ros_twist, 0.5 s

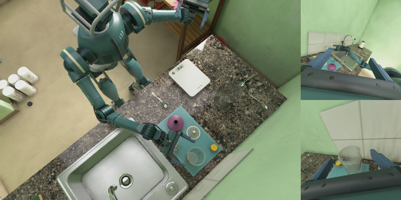R 783 -121 1090, 91 32 -27, 34 -94 0, 110. L 397 257 1353, 45 -89 -7, -88 -45 15, 110. Base. Camera 748 -273 2074, -27 20 -94, 69 72 -4

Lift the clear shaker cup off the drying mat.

right_twist: {linear: {x: 0.006, y: 0.005, z: -0.018}, angular: {x: 0.00, y: 0.00, z: -0.01}}
right_gripper: {position: 0.110}
left_twist: {linear: {x: 0.000, y: 0.000, z: 0.000}, angular: {x: 0.00, y: 0.00, z: 0.00}}
left_gripper: {position: 0.110}
cmd_vel: {linear: {x: 0.000, y: 0.000}, angular: {z: 0.000}}
